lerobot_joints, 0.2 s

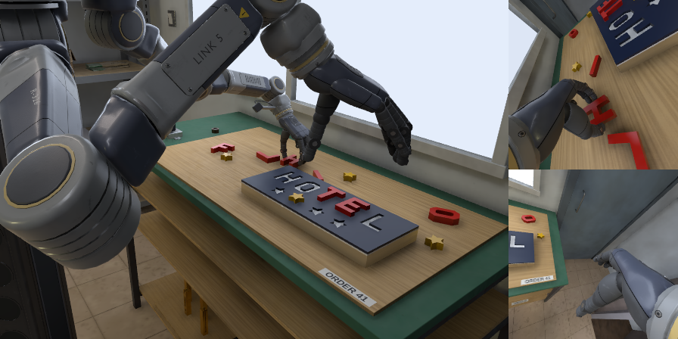R joints 55 73 -60 108 55 -90 41, 522 -238 333, 7 7 -99, 100 -4 7, 96, tips 15 -12 123, 21 106 124, 4 106 125, -13 107 122, -28 104 102. L joints 54 60 -43 21 76 -74 -93, 525 514 31, 0 0 -100, -73 68 0, 53, tips 15 -13 124, 24 -81 125, 6 -81 125, -10 -40 67, -21 -39 60. Torso joints 700. Base. Camera 384 -779 533, 1 92 -39, 100 0 1
{"right_j1.pos": 55.3, "right_j2.pos": 73.2, "right_j3.pos": -59.6, "right_j4.pos": 107.5, "right_j5.pos": 54.6, "right_j6.pos": -90.2, "right_j7.pos": 40.6, "right_grip.pos": 100, "right_thumb_x.pos": 14.9, "right_thumb_y.pos": -12.0, "right_thumb_z.pos": 123.1, "right_index_x.pos": 21.1, "right_index_y.pos": 105.6, "right_index_z.pos": 124.2, "right_middle_x.pos": 3.9, "right_middle_y.pos": 106.3, "right_middle_z.pos": 125.3, "right_ring_x.pos": -12.6, "right_ring_y.pos": 106.7, "right_ring_z.pos": 121.6, "right_little_x.pos": -28.2, "right_little_y.pos": 104.3, "right_little_z.pos": 102.2, "left_j1.pos": 54.4, "left_j2.pos": 59.9, "left_j3.pos": -43.4, "left_j4.pos": 20.9, "left_j5.pos": 76.2, "left_j6.pos": -74.5, "left_j7.pos": -92.9, "left_grip.pos": 56, "left_thumb_x.pos": 15.1, "left_thumb_y.pos": -12.7, "left_thumb_z.pos": 124.2, "left_index_x.pos": 23.8, "left_index_y.pos": -81.0, "left_index_z.pos": 125.3, "left_middle_x.pos": 6.0, "left_middle_y.pos": -81.2, "left_middle_z.pos": 125.1, "left_ring_x.pos": -9.9, "left_ring_y.pos": -40.0, "left_ring_z.pos": 66.5, "left_little_x.pos": -21.3, "left_little_y.pos": -39.1, "left_little_z.pos": 60.0, "t1.pos": 699.7, "forward.pos": 0.0, "left.pos": 0.0, "turn_left.pos": 0.0}

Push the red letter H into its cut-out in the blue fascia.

{"right_j1.pos": 55.3, "right_j2.pos": 73.2, "right_j3.pos": -59.6, "right_j4.pos": 107.5, "right_j5.pos": 54.6, "right_j6.pos": -90.2, "right_j7.pos": 40.6, "right_grip.pos": 100, "right_thumb_x.pos": 14.9, "right_thumb_y.pos": -12.0, "right_thumb_z.pos": 123.1, "right_index_x.pos": 21.1, "right_index_y.pos": 105.6, "right_index_z.pos": 124.3, "right_middle_x.pos": 3.9, "right_middle_y.pos": 106.3, "right_middle_z.pos": 125.3, "right_ring_x.pos": -12.6, "right_ring_y.pos": 106.7, "right_ring_z.pos": 121.6, "right_little_x.pos": -28.2, "right_little_y.pos": 104.3, "right_little_z.pos": 102.2, "left_j1.pos": 54.4, "left_j2.pos": 59.9, "left_j3.pos": -43.4, "left_j4.pos": 20.9, "left_j5.pos": 76.2, "left_j6.pos": -74.5, "left_j7.pos": -92.9, "left_grip.pos": 47, "left_thumb_x.pos": 15.1, "left_thumb_y.pos": -16.0, "left_thumb_z.pos": 124.2, "left_index_x.pos": 23.8, "left_index_y.pos": -76.0, "left_index_z.pos": 125.3, "left_middle_x.pos": 6.0, "left_middle_y.pos": -76.2, "left_middle_z.pos": 125.1, "left_ring_x.pos": -10.7, "left_ring_y.pos": -40.0, "left_ring_z.pos": 66.0, "left_little_x.pos": -21.2, "left_little_y.pos": -39.3, "left_little_z.pos": 59.4, "t1.pos": 699.7, "forward.pos": 0.0, "left.pos": -0.1, "turn_left.pos": 0.0}
